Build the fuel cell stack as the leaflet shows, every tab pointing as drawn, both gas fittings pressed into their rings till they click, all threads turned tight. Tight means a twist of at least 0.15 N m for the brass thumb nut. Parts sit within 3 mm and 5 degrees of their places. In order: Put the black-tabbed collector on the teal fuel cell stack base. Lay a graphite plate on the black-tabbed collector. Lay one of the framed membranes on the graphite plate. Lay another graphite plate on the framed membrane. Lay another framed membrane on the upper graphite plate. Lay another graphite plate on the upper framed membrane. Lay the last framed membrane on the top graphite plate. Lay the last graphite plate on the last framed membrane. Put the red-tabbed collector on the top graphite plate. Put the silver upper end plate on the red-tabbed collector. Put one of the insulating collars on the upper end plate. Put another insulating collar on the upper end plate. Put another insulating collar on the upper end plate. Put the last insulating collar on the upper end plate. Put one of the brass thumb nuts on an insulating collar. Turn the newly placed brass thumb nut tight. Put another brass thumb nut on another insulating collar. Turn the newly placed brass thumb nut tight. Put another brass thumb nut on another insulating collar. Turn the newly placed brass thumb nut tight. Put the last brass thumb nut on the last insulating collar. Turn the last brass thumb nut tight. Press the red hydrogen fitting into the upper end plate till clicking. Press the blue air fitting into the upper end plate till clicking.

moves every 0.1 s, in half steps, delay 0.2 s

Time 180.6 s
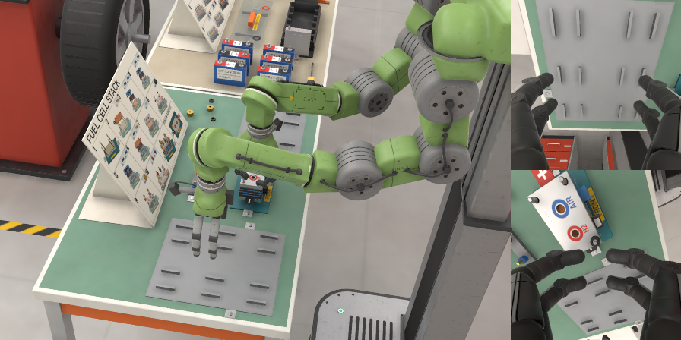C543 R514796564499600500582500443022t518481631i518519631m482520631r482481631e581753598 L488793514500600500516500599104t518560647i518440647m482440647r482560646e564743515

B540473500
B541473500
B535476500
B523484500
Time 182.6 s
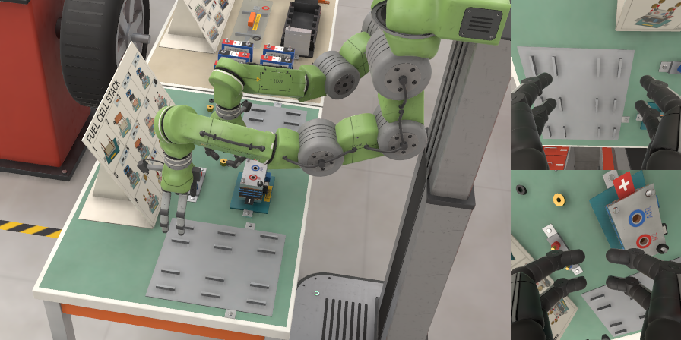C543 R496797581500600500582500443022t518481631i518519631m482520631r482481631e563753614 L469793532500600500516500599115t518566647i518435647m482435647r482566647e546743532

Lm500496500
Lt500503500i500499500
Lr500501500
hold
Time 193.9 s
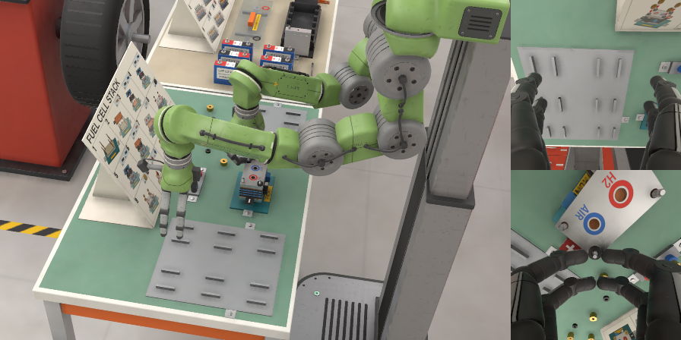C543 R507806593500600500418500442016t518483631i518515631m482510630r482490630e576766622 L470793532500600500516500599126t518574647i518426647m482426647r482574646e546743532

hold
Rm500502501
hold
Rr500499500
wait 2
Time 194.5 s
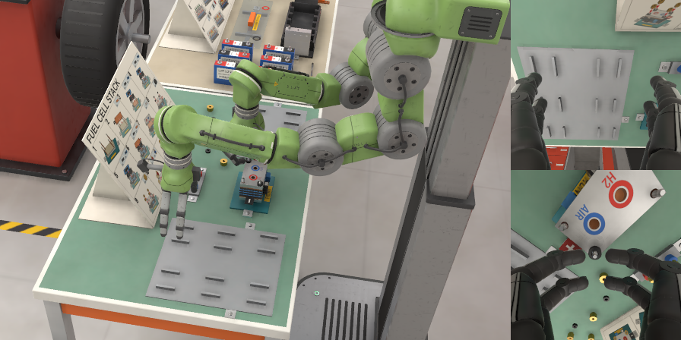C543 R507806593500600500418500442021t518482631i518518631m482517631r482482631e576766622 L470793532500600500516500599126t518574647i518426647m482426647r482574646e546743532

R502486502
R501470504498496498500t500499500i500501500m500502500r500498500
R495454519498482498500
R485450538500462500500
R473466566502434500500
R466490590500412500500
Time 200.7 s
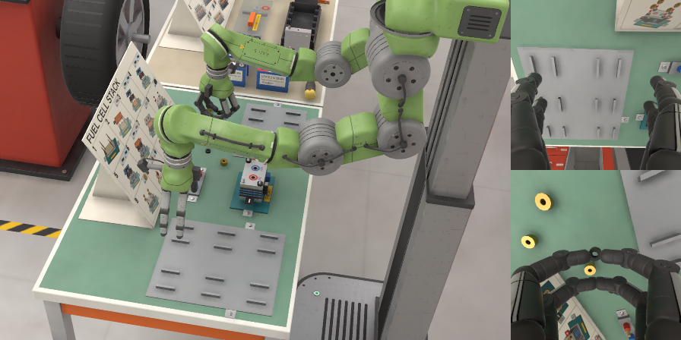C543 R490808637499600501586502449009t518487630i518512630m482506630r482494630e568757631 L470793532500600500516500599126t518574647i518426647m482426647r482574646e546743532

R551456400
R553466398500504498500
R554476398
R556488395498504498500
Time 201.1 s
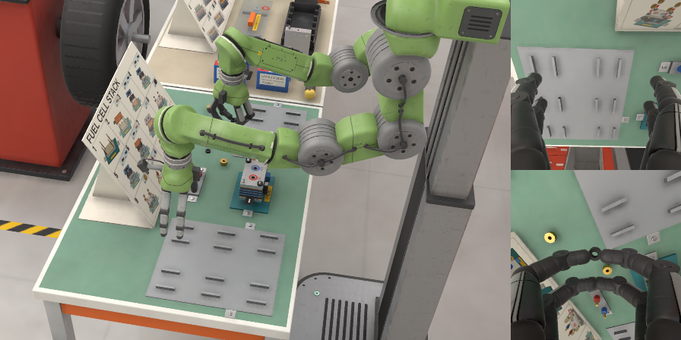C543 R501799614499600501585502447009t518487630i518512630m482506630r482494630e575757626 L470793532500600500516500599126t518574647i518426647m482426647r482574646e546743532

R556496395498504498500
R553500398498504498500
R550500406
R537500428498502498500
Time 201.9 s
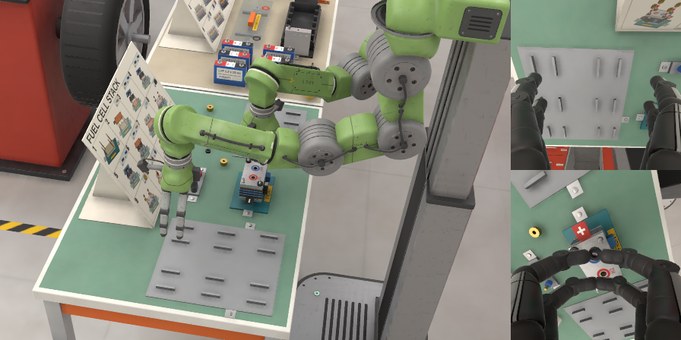C543 R517797582499600500583501444009t518487631i518512630m482506630r482494630e580758621 L470793531500600500516500599126t518574647i518426647m482426647r482574646e546743532

hold
hold
R505508503
R509516507
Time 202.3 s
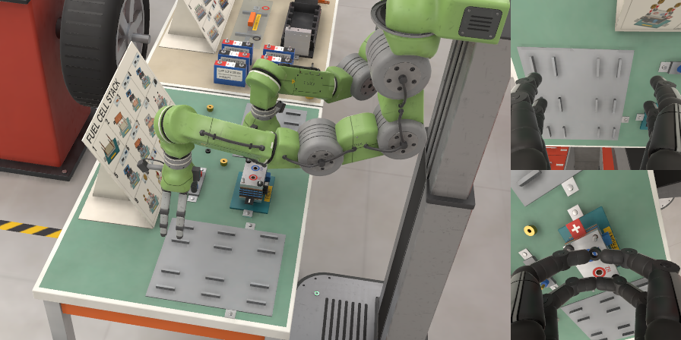C543 R517797582500600500583500444009t518487631i518512630m482506630r482494630e580758621 L470793532500600500516500599126t518574647i518426647m482426647r482574646e546743532

R509522509
R509524509
R507522505
R505518503
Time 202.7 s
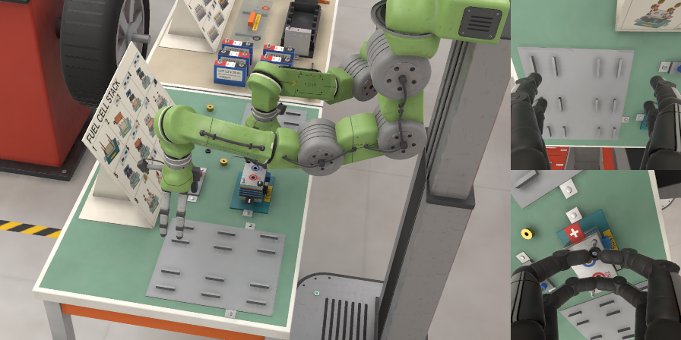C543 R518801583500600500583500444009t518487631i518512630m482506630r482494630e582760622 L470793531500600500516500599126t518574647i518426647m482426647r482574646e546743532

R502516502
R502516500t500506497i500493496m500493496r500507496
R502510500t500502499i500497499m500497499r500503499
Rt500499500i500501500m500501500r500499500
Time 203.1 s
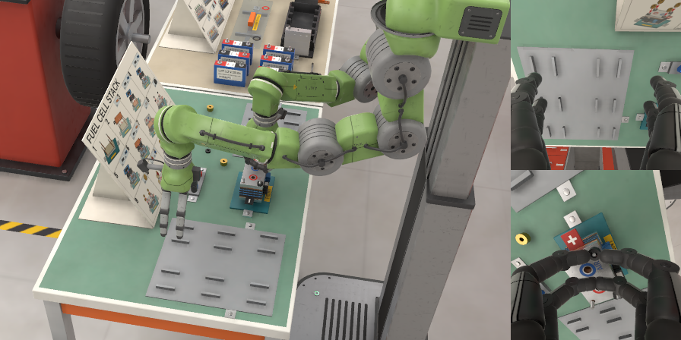C543 R519805583500600500583500444009t518487631i518512630m482506630r482494630e583762622 L470793532500600500516500599126t518574647i518426647m482426647r482574646e546743532

hold
Rt500498500i500502500m500502500r500498500
Rt500497500i500503500m500502500r500498500
Rt500494500i500506500m500507500r500493500
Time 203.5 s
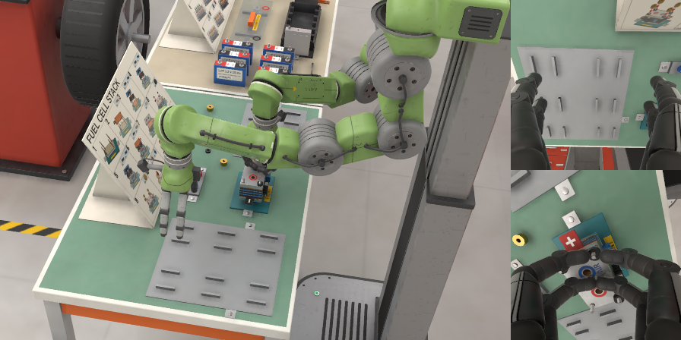C543 R519806583500600500583500444011t518486631i518513630m482507630r482492630e583762623 L470793532500600500516500599126t518574647i518426647m482426647r482574646e546743532

Rm500510500r500491500
Rt500499500i500503500
hold
hold
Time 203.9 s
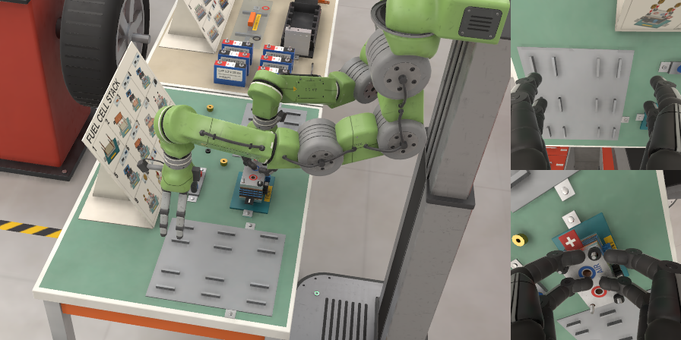C543 R519806583500600500583500444021t518480631i518518630m482515630r482485630e583762623 L470793532500600500516500599126t518574647i518426647m482426647r482574646e546743532

Rr500499500
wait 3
Rt500498503i500502503m500502503r500497503
Rt500487511i500513511m500514511r500486511
Rt500470516i500534517m500534517r500466517
R502500502502500500500t500453514i500543513m500544514r500457514
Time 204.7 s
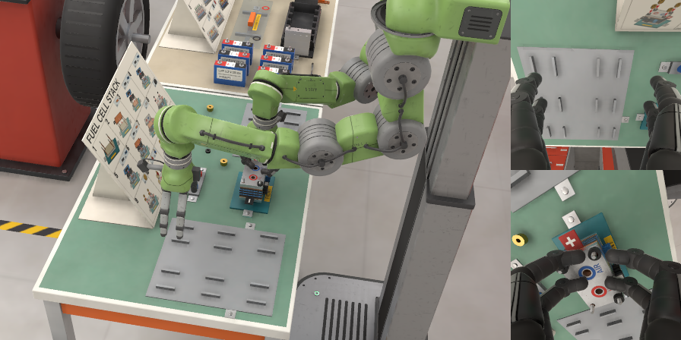C543 R519806583500600500583500444024t518480633i518520632m482519632r482481632e583762623 L470793532500600500516500599126t518574647i518426647m482426647r482574646e546743532

Rt500456507i500537505m500542507r500459507
Rt500472501i500525499m500527499
Rt500489498r500480498
R500500502i500505499
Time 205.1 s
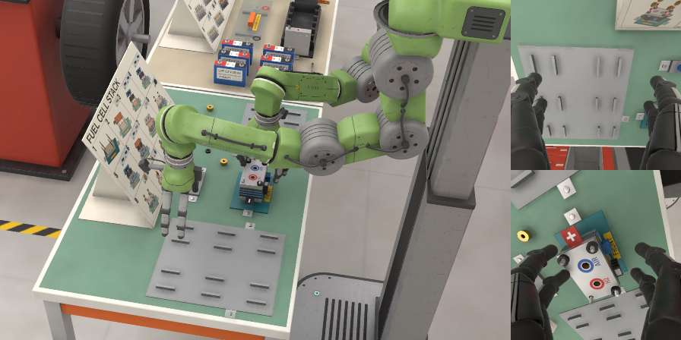C543 R519805583499600501583502444117t518433648i518566648m482565648r482438649e583762622 L470793531500600500516500599126t518574647i518426647m482426647r482574646e546743532

Rr500496499
hold
R506486499
R502474502498500498500t500502500i500499500m500498500r500502500 L502498502t500498500i500502500m500502500r500498500
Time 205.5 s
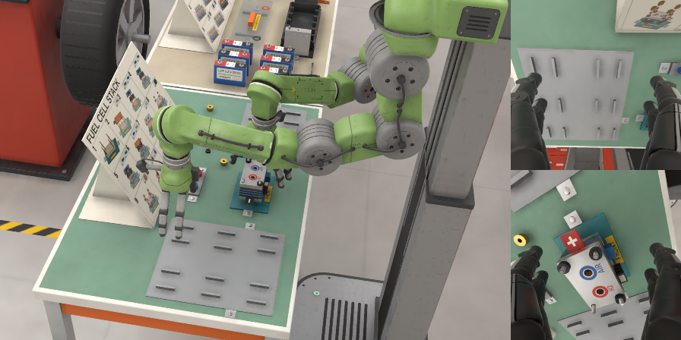C543 R519806583500600500583501444126t518426647i518574647m482574647r482426647e583762622 L470793532500600500516500599126t518574647i518426647m482426647r482574646e546743532

R494458513t500508500i500493500m500492500r500507500 L502500514500494500500t500492500i500507500m500507500r500492500
R484450530500496498500t500512500i500489500m500488500r500512500 L504500530500488500500t500488500i500512500m500511500r500488500
R474460560500490500500t500510500i500489500m500489500r500511500 L510502559500474500500t500489500i500511500m500510500r500488500
R463480586500486500500t500508499i500490499m500489499r500511499 L516502589500460500500t500492500i500511500m500510500r500489500
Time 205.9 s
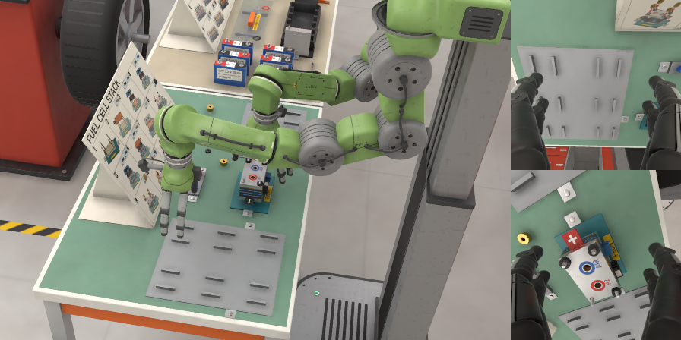C543 R517798586501600499583499444116t518434647i518567647m482566647r482434647e581758622 L470793534500600500512500599116t518566647i518434647m482433647r482566647e546743533

R457496601500484500500t500505499i500490499m500489499r500511499 L522504612500448500500t500495500i500511500m500510500r500489500
R454500605502484500500t500505500i500489500m500489500r500511500 L521504626500442500500t500495500i500511500m500510500r500488500
R452506606502484502500t500506500i500488500m500488500r500512500e482482515 L522506632500440500500t500494500i500511500m500510500r500489500
R452512604502484502500t500507500i500488500m500487500r500513500 L522506632500440500500t500493499i500511496m500510499r500488495
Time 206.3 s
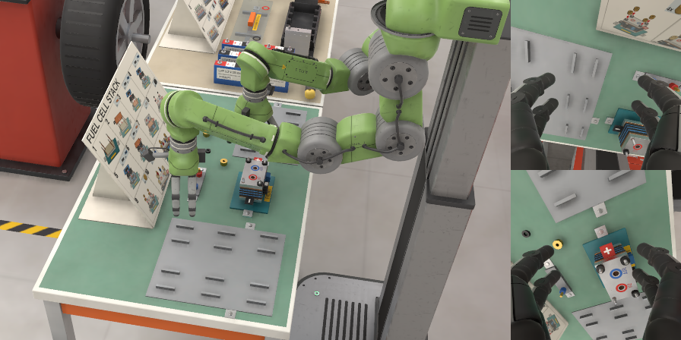C543 R510796602501600499588499452096t518443646i518555646m482554646r482447646e579756625 L473794551500600500484500599096t518558647i518446647m482444647r482554647e547746539

R453520601500484502500t500508500i500488500m500488500r500512500 L522504630502438500500t500492499i500511492m500510495r500488490
R455524599502484502500t500509500i500488500m500488500r500512500 L524506630502438500500t500492500i500512486m500511490r500488485
R455528599502484502500t500509500i500488500m500488500r500512500 L523518626502440500500t500491496i500511487m500513485r500489488
R455528599502484502500t500509500i500488500m500488500r500512500 L521534624502442500500t500491493i500511492m500511489r500490494
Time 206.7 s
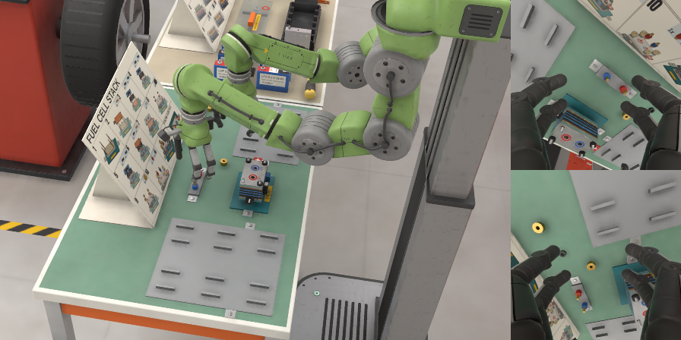C543 R500799623501600499593498463073t518452647i518540647m482539646r482461647e574754629 L477795578500600499444501583071t518548646i518461641m482458644r482537640e545748549

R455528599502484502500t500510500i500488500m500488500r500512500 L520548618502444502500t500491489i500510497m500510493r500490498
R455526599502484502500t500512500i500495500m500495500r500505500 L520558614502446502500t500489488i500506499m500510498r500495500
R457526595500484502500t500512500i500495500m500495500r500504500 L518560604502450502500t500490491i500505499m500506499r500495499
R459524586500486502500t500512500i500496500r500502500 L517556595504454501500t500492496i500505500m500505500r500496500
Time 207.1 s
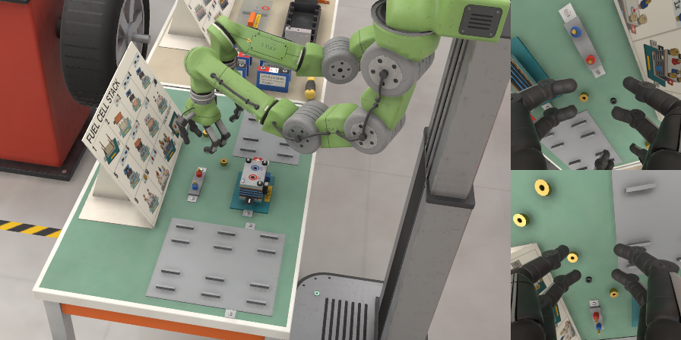C543 R491805643502600499596498474046t518464647i518526647m482525647r482475647e565753634 L481803604500600498416501554045t518536637i518475631m482472631r482525631e542750560

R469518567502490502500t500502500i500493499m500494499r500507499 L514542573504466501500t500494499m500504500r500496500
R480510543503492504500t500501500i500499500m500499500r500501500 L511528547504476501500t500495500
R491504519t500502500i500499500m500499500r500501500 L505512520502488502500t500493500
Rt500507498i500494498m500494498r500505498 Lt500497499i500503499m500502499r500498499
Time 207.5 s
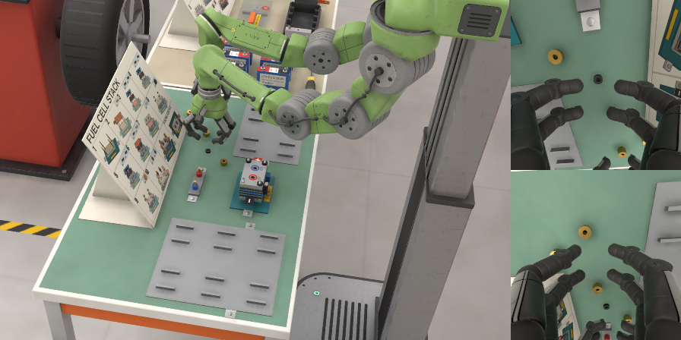C543 R483810660502600499598498482030t518474647i518521646m482520646r482480646e557751640 L484814622501600499404501528030t518525631i518480631m482479631r482520631e540748569

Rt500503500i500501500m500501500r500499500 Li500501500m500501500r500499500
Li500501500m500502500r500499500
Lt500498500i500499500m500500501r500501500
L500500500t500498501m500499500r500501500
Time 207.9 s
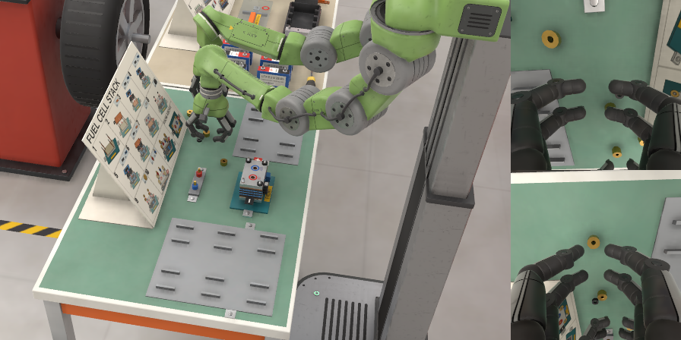C543 R483810661500600500599500484026t518478646i518520646m482520646r482480646e557751640 L485815623500600500403500525024t518521630i518481631m482481630r482519630e540748570

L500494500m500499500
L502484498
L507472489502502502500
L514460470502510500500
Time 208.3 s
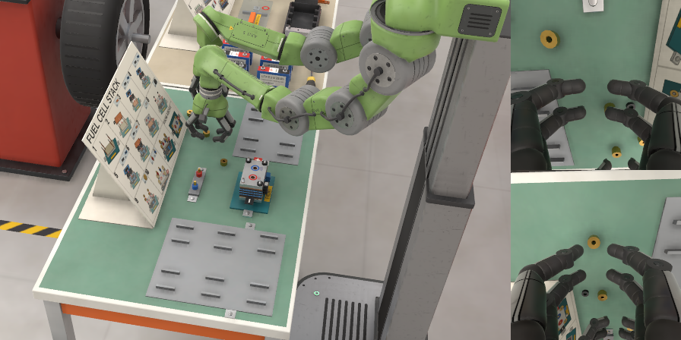C543 R482810662500600500599500484028t518478647i518522646m482521646r482479646e557751640 L484814624500600500403500525023t518519631i518481630m482481631r482519630e540748570

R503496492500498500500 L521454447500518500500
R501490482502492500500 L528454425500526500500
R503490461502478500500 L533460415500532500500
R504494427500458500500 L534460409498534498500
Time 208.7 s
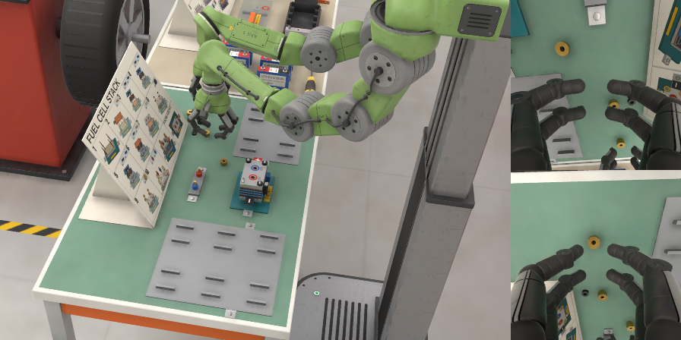C543 R482810661500600499599499484028t518478647i518522646m482521646r482479646e557751640 L487806617499600501406499533023t518519631i518481630m482481631r482520630e545751562

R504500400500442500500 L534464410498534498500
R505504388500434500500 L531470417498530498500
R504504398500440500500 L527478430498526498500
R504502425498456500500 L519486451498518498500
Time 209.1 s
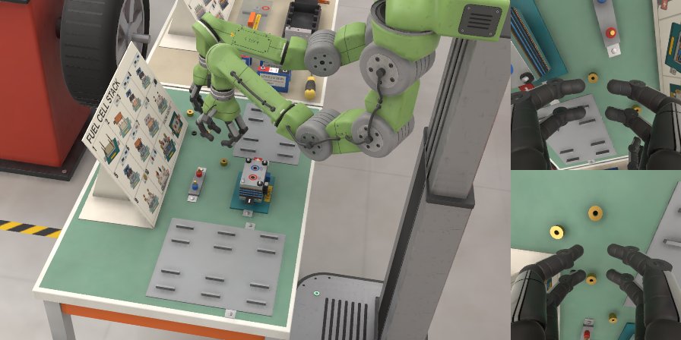C543 R483809643501600501598499522028t518478647i518522646m482521646r482479646e559751633 L494798597499600501417499556023t518519631i518481630m482481631r482520630e554753550

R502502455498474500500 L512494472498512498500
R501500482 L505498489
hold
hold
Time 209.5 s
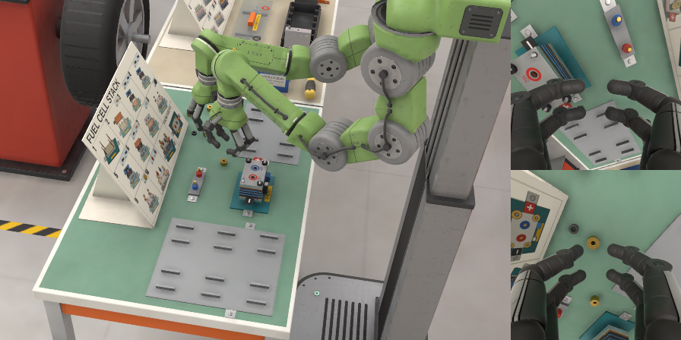C543 R483810632501600501590499543028t518478647i518522646m482521646r482479646e560752630 L497796590500600501423499563023t518519631i518481630m482481631r482520630e558753546

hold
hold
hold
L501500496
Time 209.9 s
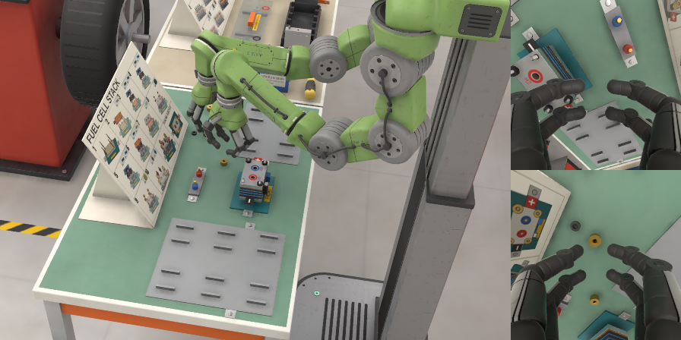C543 R483810632501600500590499543028t518478647i518522646m482521646r482479646e560752630 L497796590500600500423500563023t518519631i518481630m482481631r482520630e558753546

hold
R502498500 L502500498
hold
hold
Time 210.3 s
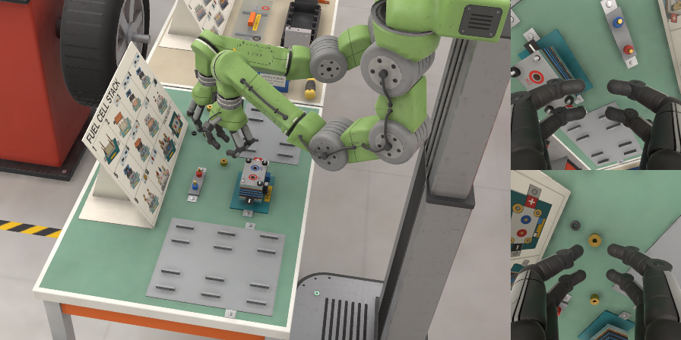C543 R483810632500600500590499543028t518478647i518522646m482521646r482479646e560752630 L497796590500600500423500563023t518519631i518481630m482481631r482520630e558753546

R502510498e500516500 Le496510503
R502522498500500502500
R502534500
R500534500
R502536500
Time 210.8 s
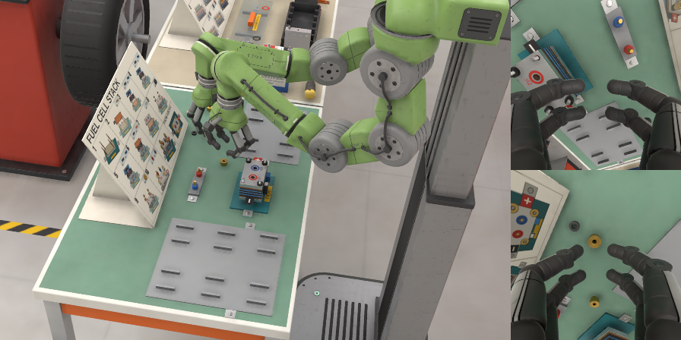C543 R483814632500600500590500543028t518478647i518522646m482521646r482479646e560755630 L497796590500600501423500563023t518519631i518481630m482481631r482520630e558754547

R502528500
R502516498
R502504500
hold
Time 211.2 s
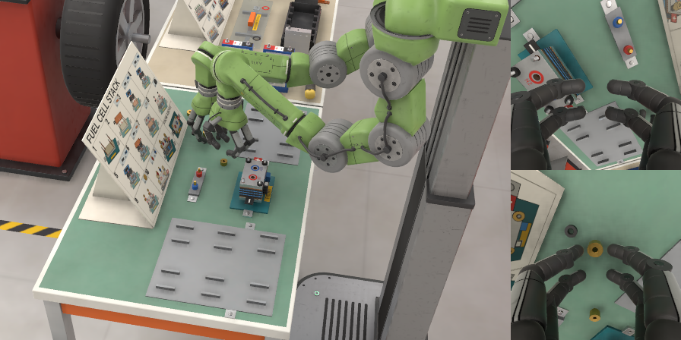C543 R483820632500600500591500543028t518478647i518522646m482521646r482479646e560756630 L497796590500600500423500563023t518519631i518481630m482481631r482520630e558754547

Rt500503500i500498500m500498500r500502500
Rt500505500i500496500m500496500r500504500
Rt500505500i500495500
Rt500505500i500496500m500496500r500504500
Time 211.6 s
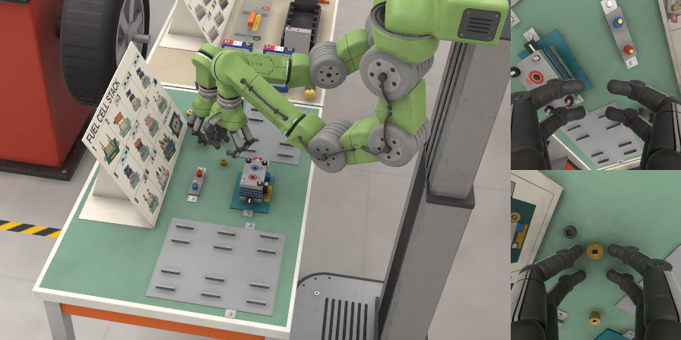C543 R483820632500600500590500543023t518481647i518520646m482520646r482480646e561756630 L497796590500600500423500563023t518519631i518481630m482481631r482520630e558754547

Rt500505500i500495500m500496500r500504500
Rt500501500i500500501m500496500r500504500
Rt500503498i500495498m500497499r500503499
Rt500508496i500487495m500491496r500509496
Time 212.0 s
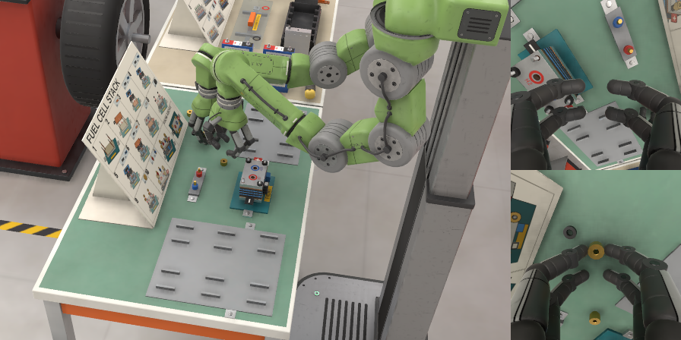C543 R483820632500600500590500543017t518484647i518518647m482516646r482484646e561756630 L497796590500600500423500563023t518519631i518481630m482481631r482520630e558754547

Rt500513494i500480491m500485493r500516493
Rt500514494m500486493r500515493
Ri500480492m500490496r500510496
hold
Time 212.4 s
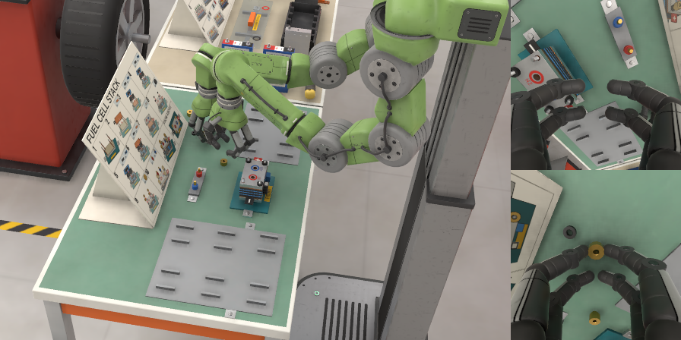C543 R483820632500600500590500543014t518485646i518516646m482506642r482494642e561756630 L497796590500600500423500563023t518519631i518481630m482481631r482520630e558754547

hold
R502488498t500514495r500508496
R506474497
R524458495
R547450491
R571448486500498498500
